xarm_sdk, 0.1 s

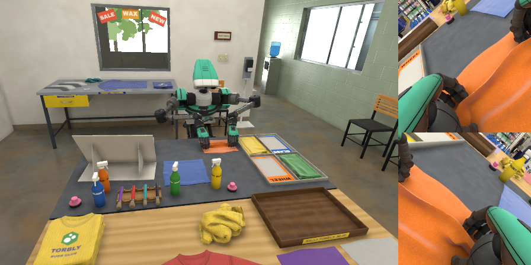R 620 -84 17, 3 8 -100, 99 16 4, 45, tips 16 19 124, 21 78 125, 4 80 126, -13 78 122, -28 80 109. L 612 101 17, 2 -8 -100, -99 15 -3, 47, tips 15 -18 124, 21 -80 125, 4 -80 125, -13 -76 122, -27 -78 109. Base. Camera 2095 -459 806, -89 19 -41, 20 98 4
right.set_servo_cartesian([620.1, -83.9, 17.4, 177.4, -4.2, 99.1])
right.set_gripper_position(401)
right.move_thumb(15.5, 18.9, 124.2)
right.move_index(21.0, 78.0, 125.5)
right.move_middle(3.8, 80.3, 125.8)
right.move_ring(-12.5, 78.4, 122.0)
right.move_little(-27.8, 80.3, 109.4)
left.set_servo_cartesian([612.4, 101.2, 16.9, -178.2, -4.1, -99.0])
left.set_gripper_position(412)
left.move_thumb(15.5, -18.5, 123.8)
left.move_index(21.2, -79.7, 125.4)
left.move_middle(4.1, -80.4, 125.3)
left.move_ring(-12.5, -76.4, 121.6)
left.move_little(-27.4, -78.4, 109.3)
base.move(0.0, 0.0, 0.0)

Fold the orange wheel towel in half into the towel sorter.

right.set_servo_cartesian([619.7, -84.2, 12.5, 177.6, -4.1, 99.2])
right.set_gripper_position(285)
right.move_thumb(15.5, 28.9, 122.2)
right.move_index(21.0, 72.0, 124.5)
right.move_middle(3.8, 76.3, 124.8)
right.move_ring(-12.5, 73.7, 122.0)
right.move_little(-27.8, 76.0, 109.4)
left.set_servo_cartesian([611.9, 101.6, 10.9, -178.3, -4.1, -99.0])
left.set_gripper_position(157)
left.move_thumb(16.5, -40.5, 119.8)
left.move_index(20.2, -68.7, 124.4)
left.move_middle(4.1, -72.4, 124.3)
left.move_ring(-12.6, -75.3, 121.5)
left.move_little(-27.4, -76.4, 109.3)
base.move(-0.3, 0.0, 0.0)
